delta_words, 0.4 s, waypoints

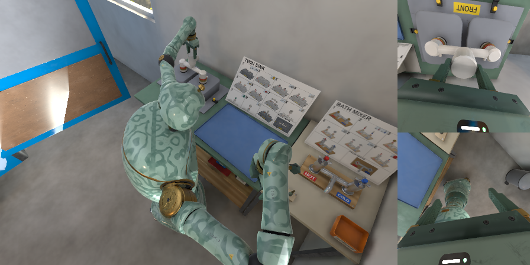R 200 686 247, 0 100 0, 10 0 -99, 110. L -68 786 1187, 0 100 1, -65 0 76, 57. Base. Camera 1067, -2 83 56, 100 3 0

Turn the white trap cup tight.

R right 0 L up 2 tipaway 0 open 21 B500500500
